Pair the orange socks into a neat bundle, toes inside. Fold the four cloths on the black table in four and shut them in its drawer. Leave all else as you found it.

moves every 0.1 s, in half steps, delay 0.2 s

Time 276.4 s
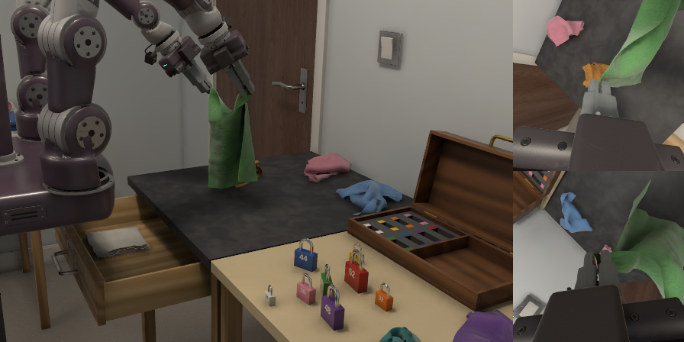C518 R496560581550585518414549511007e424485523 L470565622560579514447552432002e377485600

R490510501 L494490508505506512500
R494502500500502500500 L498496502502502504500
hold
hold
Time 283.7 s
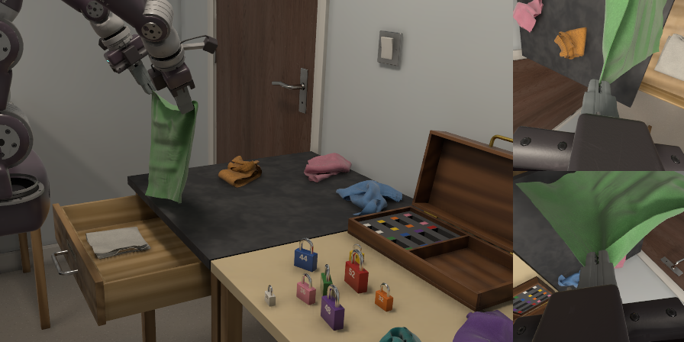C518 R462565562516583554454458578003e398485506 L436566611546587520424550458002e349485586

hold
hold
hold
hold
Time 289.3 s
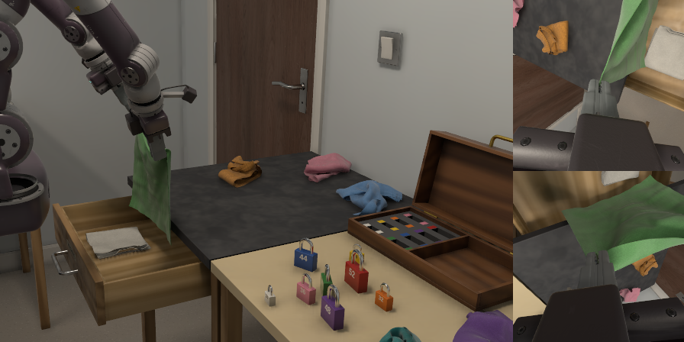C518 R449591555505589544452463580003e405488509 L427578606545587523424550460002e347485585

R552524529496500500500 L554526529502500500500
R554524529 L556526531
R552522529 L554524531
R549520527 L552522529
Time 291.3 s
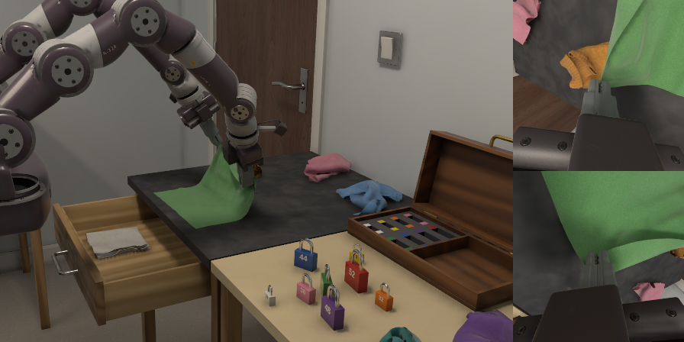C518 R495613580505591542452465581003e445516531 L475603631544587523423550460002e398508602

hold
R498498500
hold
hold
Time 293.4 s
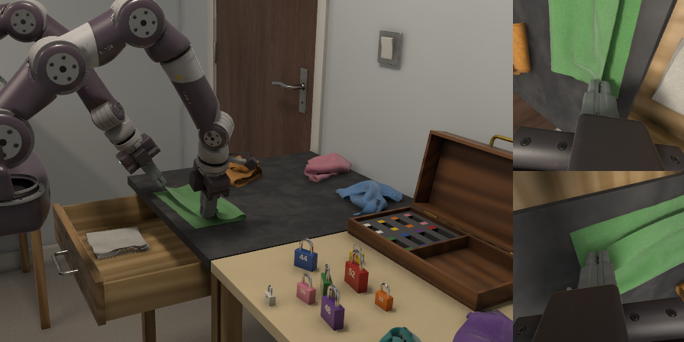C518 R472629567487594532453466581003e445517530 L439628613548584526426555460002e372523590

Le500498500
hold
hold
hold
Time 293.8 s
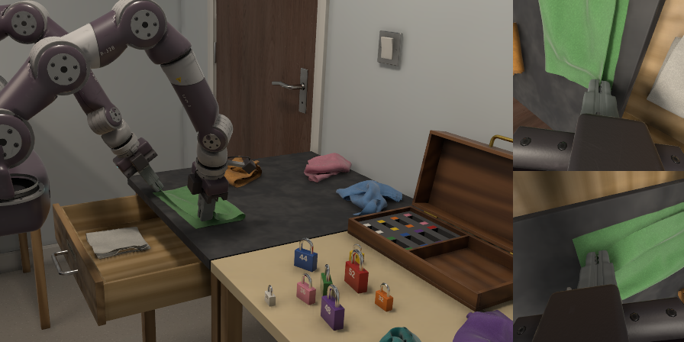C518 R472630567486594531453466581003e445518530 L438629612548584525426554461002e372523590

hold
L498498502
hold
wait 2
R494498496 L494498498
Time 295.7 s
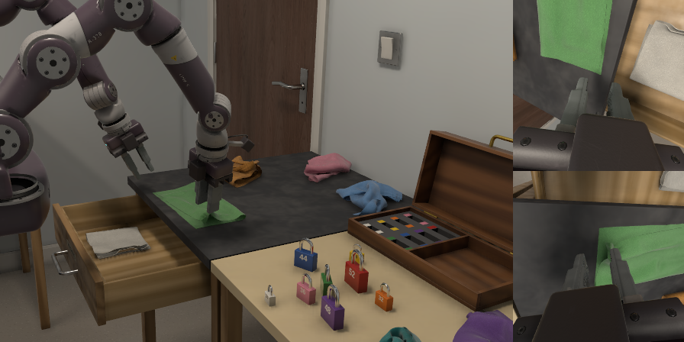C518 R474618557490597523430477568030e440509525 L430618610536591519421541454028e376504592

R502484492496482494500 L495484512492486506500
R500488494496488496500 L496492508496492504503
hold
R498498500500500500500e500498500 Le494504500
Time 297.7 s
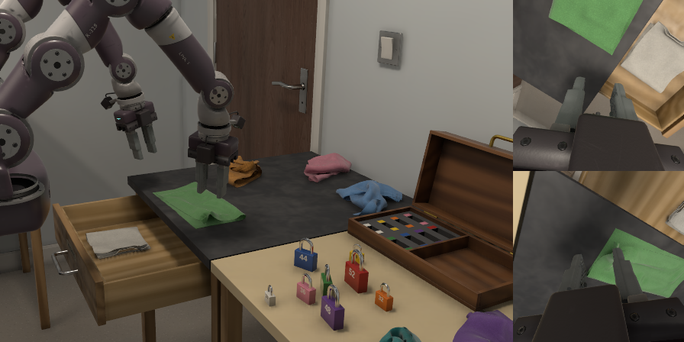C518 R477609552494599512408490537036e436503524 L430609619518598510435519427035e381496599

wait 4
R496498500
hold
hold
R496498500500484498500
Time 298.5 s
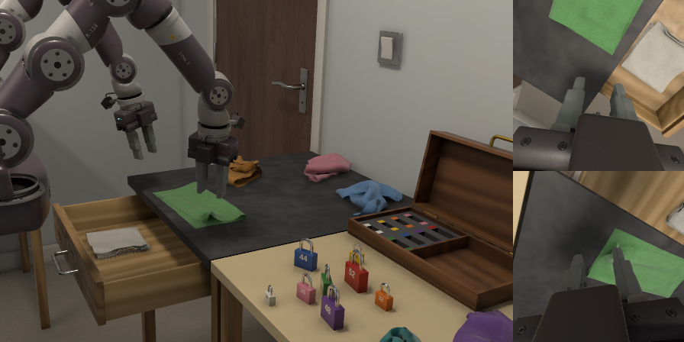C518 R476609552494599512408490537036e435503524 L430609619518598510435520427035e381496599

R494498504500470498500
R494498506500466498500
R494500504500466496500
R494500504500466496500
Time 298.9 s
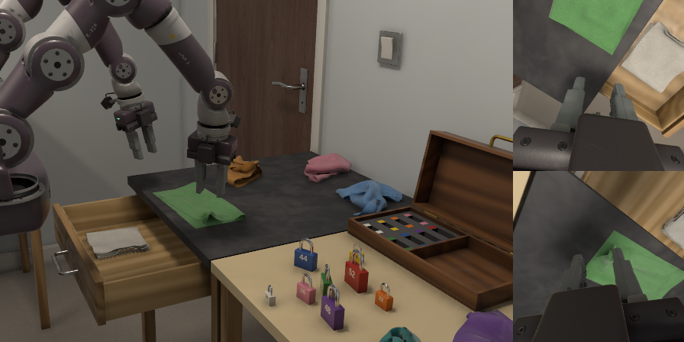C518 R476609553493599512403491520036e435504524 L430609619518598510435520427035e381496599

R494500504500466498497
R496500504500466498500
R496500504500466496500
R494502504500466496500
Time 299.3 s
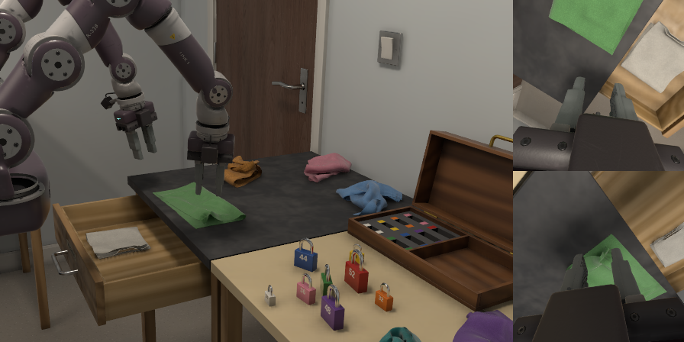C518 R475610554493599510400493494033e435504525 L430609619518598510435520427035e381496599

R494502504500466498500
R494502504498466498500
R496504504498466496500
R496504506500466496500
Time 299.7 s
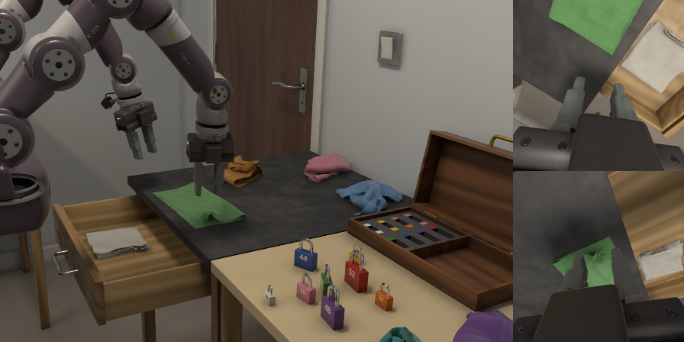C518 R474610555492599508404495472033e435504526 L430609619518598510435520427035e381496599

R494502506500468498500
R494502504500466498500
R496504504500466496500
R496506504500466496500
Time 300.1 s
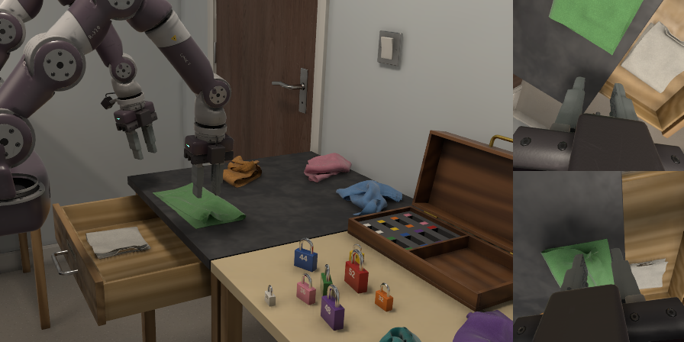C518 R473612556493600506417497445033e435505528 L430609619518598510435520427035e381496599

R496506504500466498500
R496504504500466498500
R496504506500466498497
R494506506500468496500
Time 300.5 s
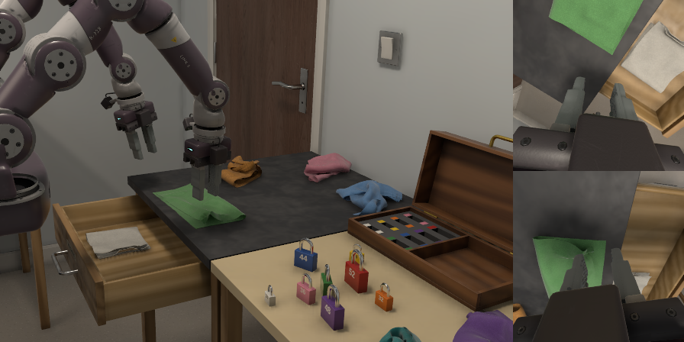C518 R473613557493600504431498427033e435506529 L430609619518598510435520427035e381496599

R494508504500468496500
R496508504500466496500
R496506504498466498500
R496506504498466498500
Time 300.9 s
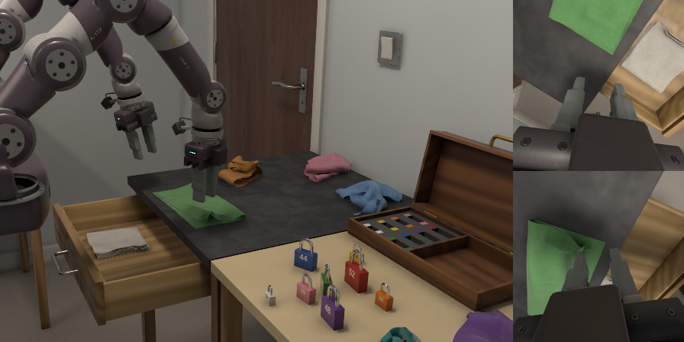C518 R472615558495600503455500411030e435507531 L430609619518598510435520427035e381496599

R496508506500466496500
R496508506500466496500
R496508504500466498500
R496510504500466498500
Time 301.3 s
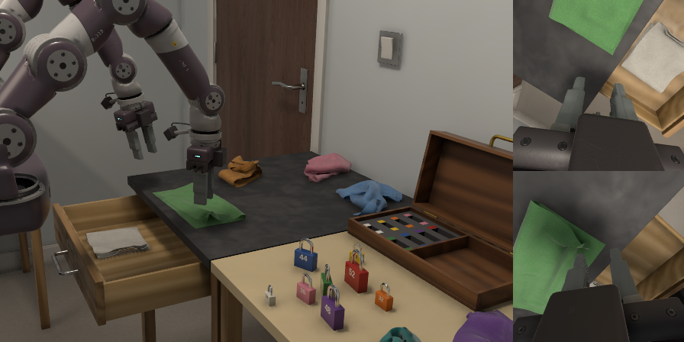C518 R472617559497600501480500402030e435508533 L430609619518598510435520427035e381496599

R496510506500466496500
R496510506500466496500
R496510506500468498497
R498510504500466498497
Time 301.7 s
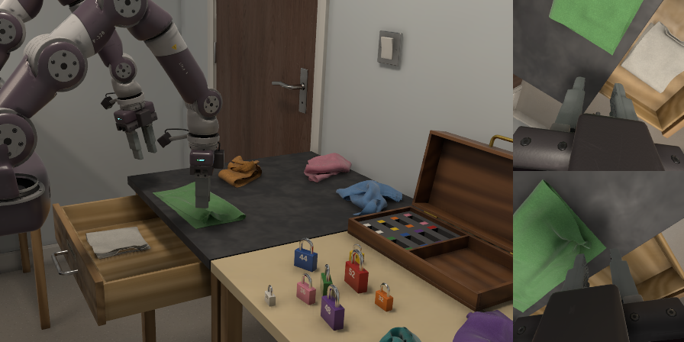C518 R471619561498600500503500400030e435509534 L430609619518598510435520427035e381496599

R498510504500466496500
R496516506500474498500
R494520506500480500500
R496526506500482500500
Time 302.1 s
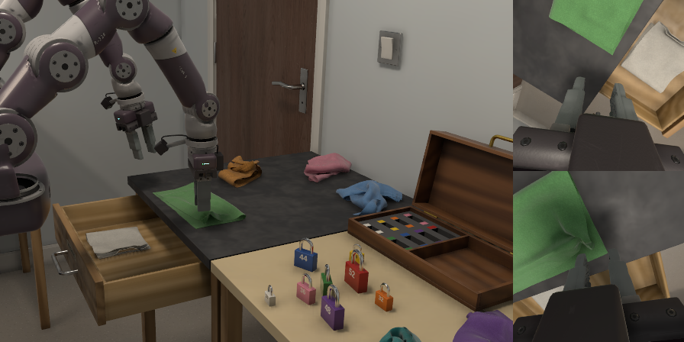C518 R471622562500600500528500404027e436510536 L430609619518598510435520427035e381496599

R496532506500482498500
R496536506500482498500
R498532506500484500500
R498520502500490500500
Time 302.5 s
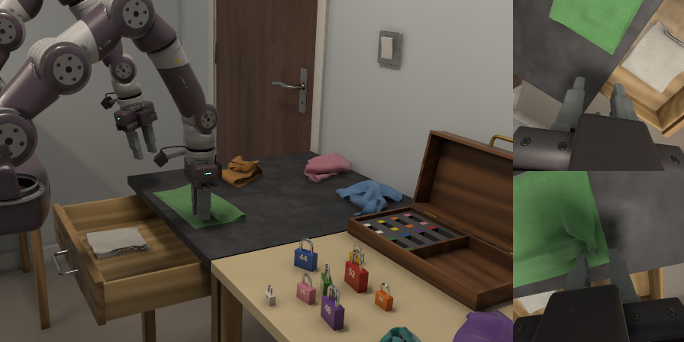C518 R470630563500600500543500410027e438515540 L430609619518598510435520427035e381496599

hold
hold
hold
hold
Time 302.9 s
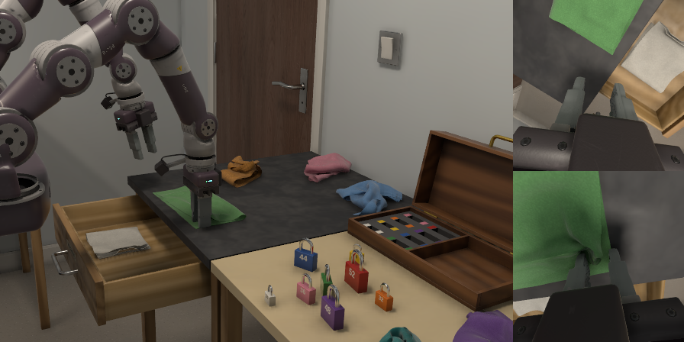C518 R470632564500600500547500412027e439517541 L430609619518598510435520427035e381496599

R498500498500500500487
hold
hold
hold
R498498500500500500493
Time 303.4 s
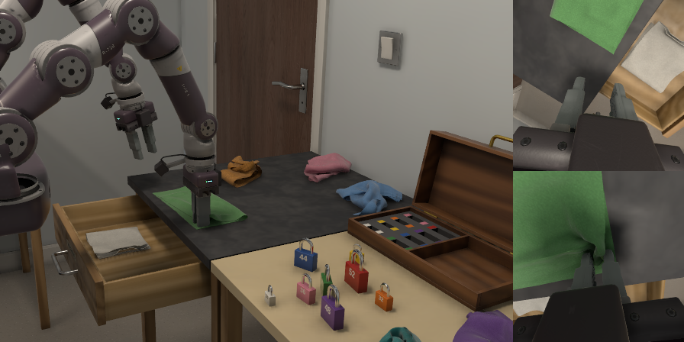C518 R470633564500600500547500412014e439517540 L430609619518598510435520427035e381496599

R498498500500500500493
R500498500500500500495
hold
hold
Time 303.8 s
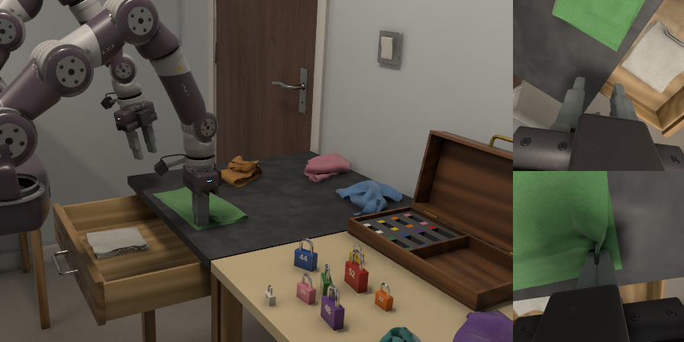C518 R470632564500600500547500412004e439517541 L430609619518598510435520427035e381496599

hold
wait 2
R494494494
R491488489
R489488487
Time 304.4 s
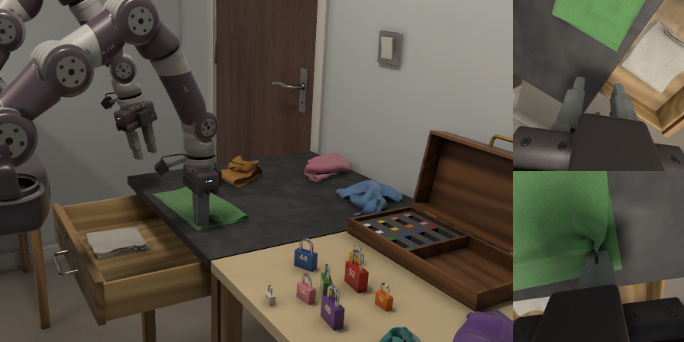C518 R470632564500600500547500412003e439517541 L430609619518598510435520427035e381496599

R491492487
R489496487
R489498487
R489502487
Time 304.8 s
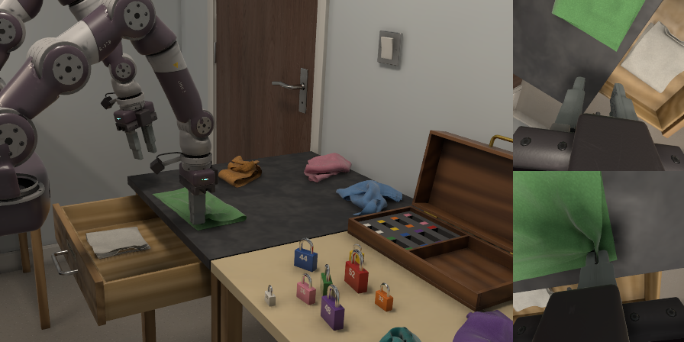C518 R467631561500600500547500412003e438514539 L430609619518598510435520427035e381496599

R491504487
R494502492
hold
R498500500
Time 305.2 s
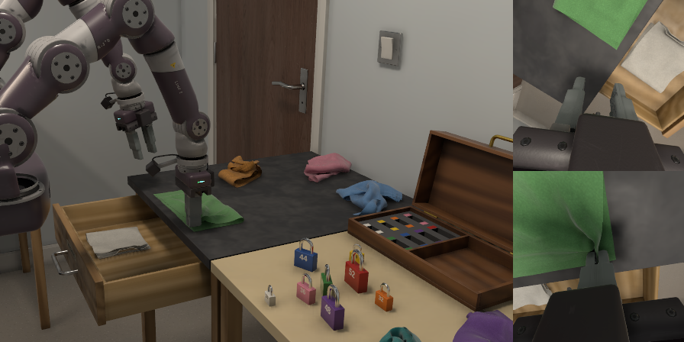C518 R466631559500600500547500412003e438514538 L430609619518598510435520427035e381496599

hold
hold
R498494494500500500524
R501490490500500500527
R507486490
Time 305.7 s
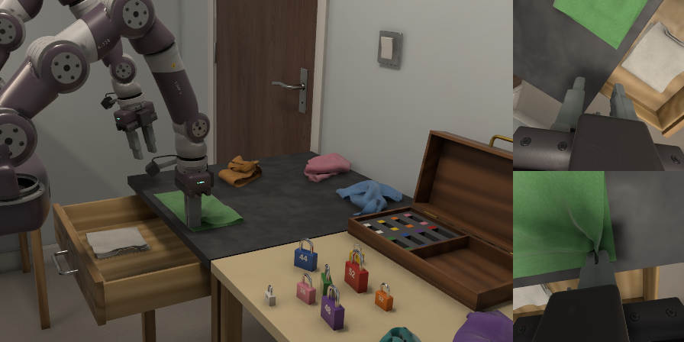C518 R466631558500600500547500412020e438514538 L430609619518598510435520427035e381496599

R515478491500500500503
R525466491
R533458492500500500504
R542448492
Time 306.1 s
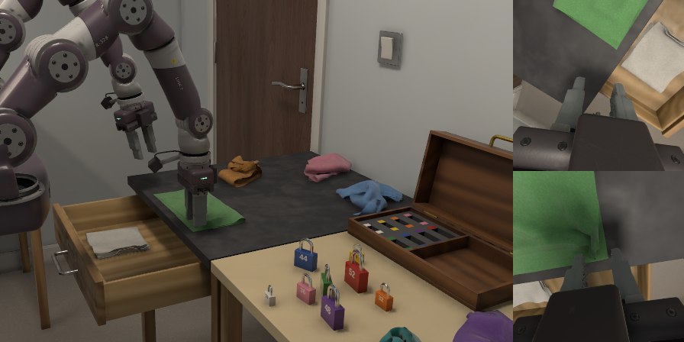C518 R468628557500600500547500412033e438512536 L430609619518598510435520427035e381496599

R544444494
R528464496
R508488498
hold
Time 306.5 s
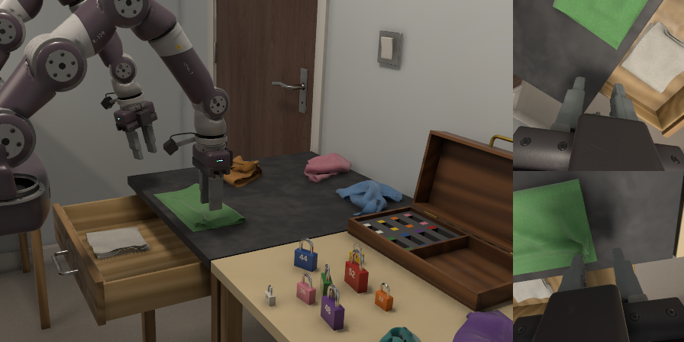C518 R477617555499600500547500412037e437508531 L430609619518598510435520427035e381496599

hold
R494498506500502498496 L508500498498488500500
R489498511500504500493 L518500499494474502500
R489500513500504500500 L520502499494470502500
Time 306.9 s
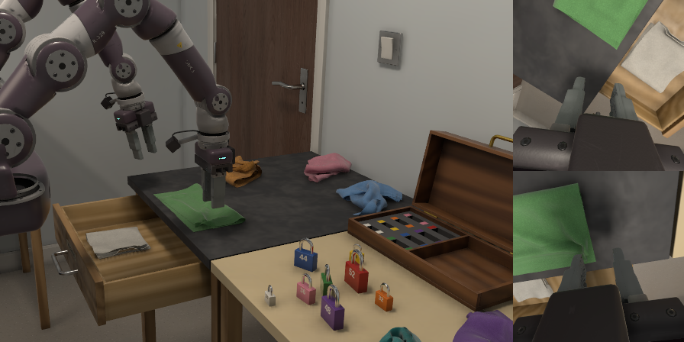C518 R477617556500600500546500411034e437508531 L430609619518598510438519424035e382496599

R491500514500506500497 L520506499494468502500
R489500513 L518508497494468502500
R489500513502504500497 L518508497494468502500
R489500511502506500500 L518510497494470502500
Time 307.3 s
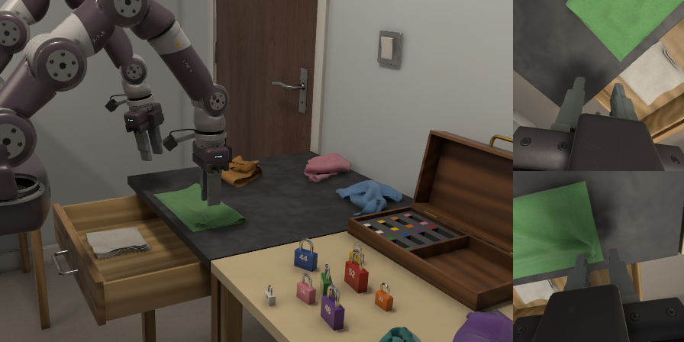C518 R476617559500600500543500410027e436508533 L435610619514599509455515412035e385498599

R489500511500506500496 L520512497494470502500
R491502514500504500500 L520512497494470502500
R491502514500504500497 L518514497494470502500
R491500512500504500500 L518516497496470502500
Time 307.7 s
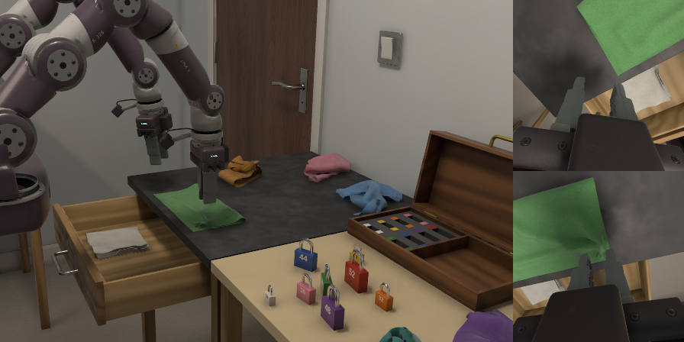C518 R474617562500600500540500408020e435509534 L439613619510599507477510403035e390501600

R491502512500504500497 L518516497496470502500
R489502511500504500500 L518518497494470500500
R489502511500504500496 L516518497494470500500
R491504512500504500500 L516518497494470502500
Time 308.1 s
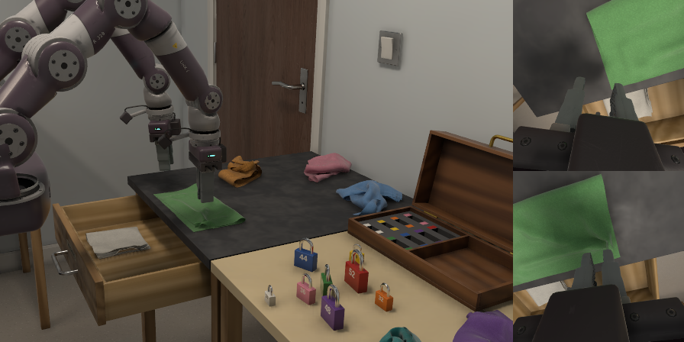C518 R472618565500600500537500407014e435509536 L444617618507600506500506400035e395506601

R491506514502506500500 L518520495494468502500
R491518514502508500500 L520526495496468502500
R491530514500508500500 L520530497496468504500
R491536512500508500500 L516532497496466506500
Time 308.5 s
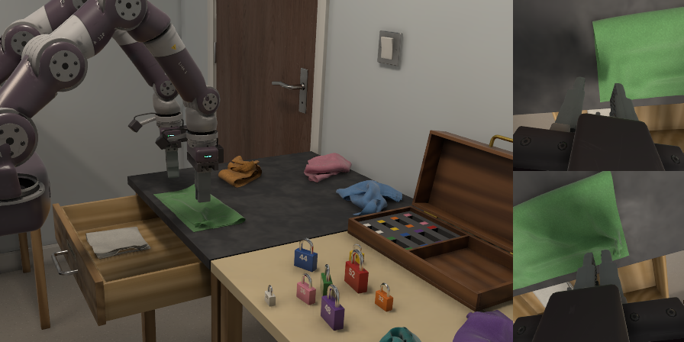C518 R470621568500600500532500405009e435511539 L448623617504600502526501404035e402513602

R494538508500508500500 L510530497496468504500
R496532504 L504526498498480502500
R496524500 L500520500
R496516500 L498516498
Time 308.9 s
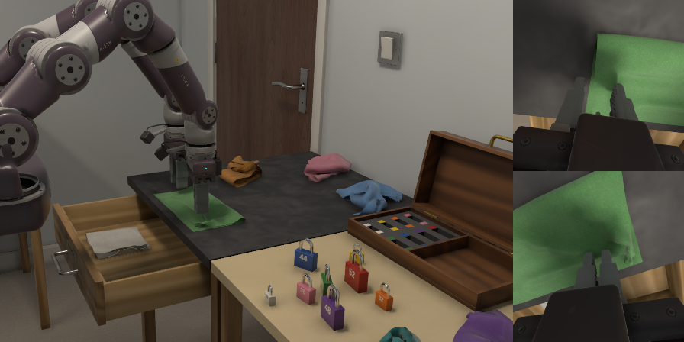C518 R469629570499600499528500404009e437516543 L451630617500600500547500412035e407519603

R496514500500500500497 L498514498
R498510498 L498510500
R500506498 L498506500
R498502498502500498507
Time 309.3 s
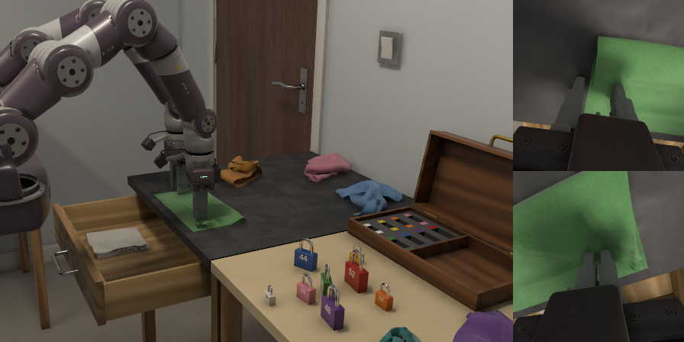C518 R469632570499600499528500404002e438519544 L451633617500600500547500412035e408522604

R498500500 L498502500
R498500500500500500500
hold
hold
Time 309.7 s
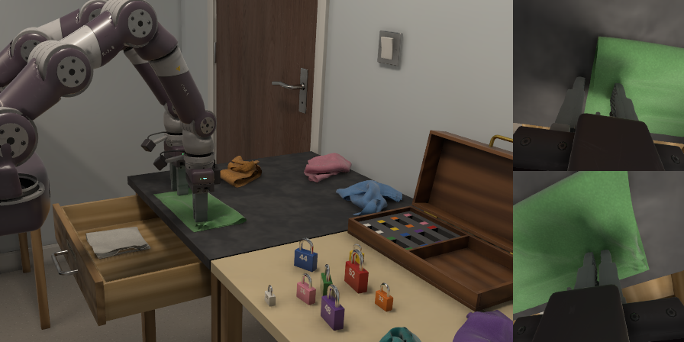C518 R469633570500600500528500404008e438518544 L451633617500600500547500412035e408522604

hold
R503500484
R508500470
R510500465
R510500465
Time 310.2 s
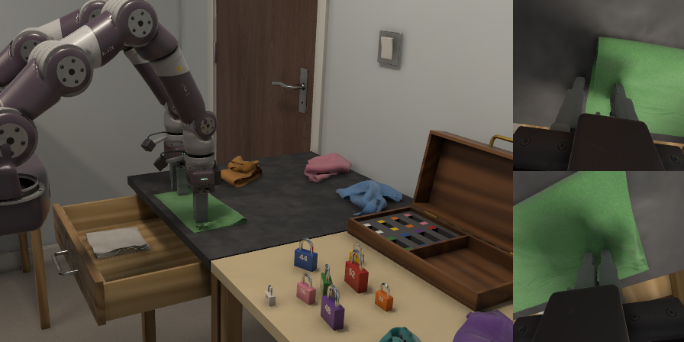C518 R470633567500600500528500404008e439518542 L451633617500600500547500412035e408522604

R510500463
R510500463
R508500460
R508500460
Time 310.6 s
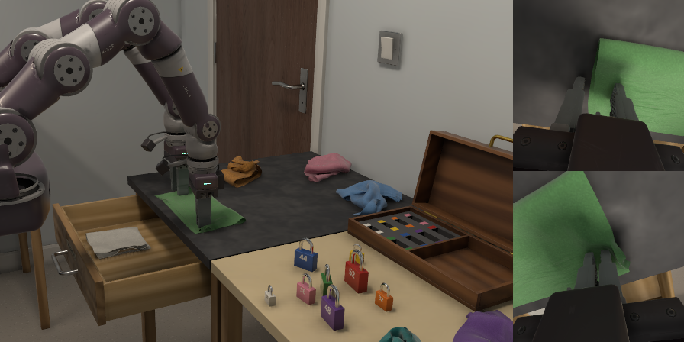C518 R472633560500600501528501404008e441517538 L451633617500600500547500412036e408522604

R510500461
R512496465498500500506
R518480467498496500500
R526456469498492500505
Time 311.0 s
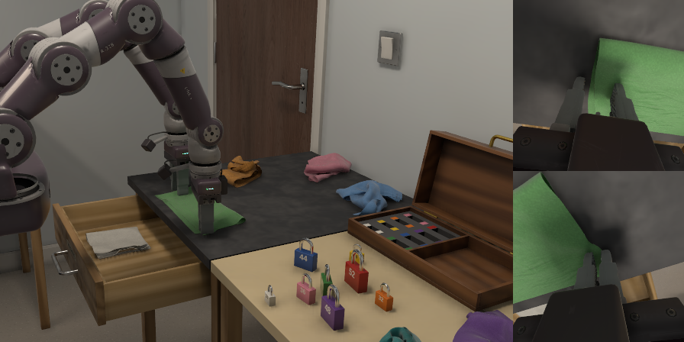C518 R474633553500600501528501404009e442516534 L451633617500600500547500412035e408522604

R536430474500492500500
R539418480500492498500
R525444487
R508480496498498500500
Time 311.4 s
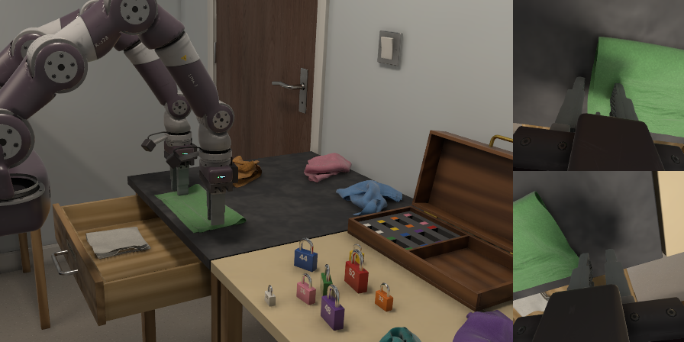C518 R481621546500600501532501405020e441511528 L451633617500600500547500412035e408522604

hold
hold
L498502496496500498496
L500502494492500496490
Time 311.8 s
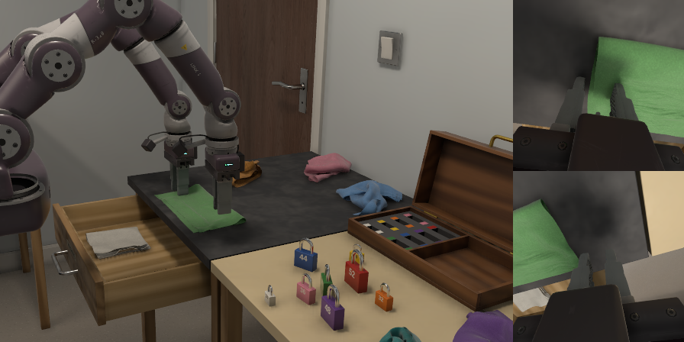C518 R483617545500600500534500406020e440508525 L451633617500600500547500412035e408522604

L500502494492500496500
L500502494496500498493
L500500492
L500500492498500500496
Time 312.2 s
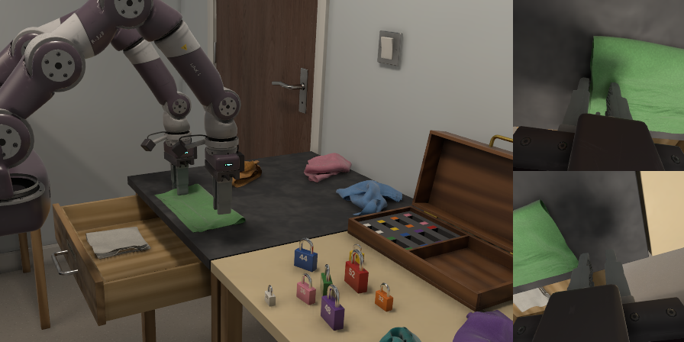C518 R483617545500600500534500406020e440508525 L452634616503600495547494412018e408522605

L500502494
L500502496496500498496
L500500494
R498498500 L500500494498500498495
